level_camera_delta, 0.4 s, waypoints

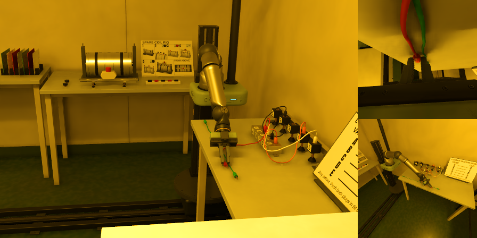R 206 704 1395, 4 63 -78, 100 0 5, 13. Base. Camera 1545, 1 35 94, 100 -2 0

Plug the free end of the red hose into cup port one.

R500465505500499500487 B500500500
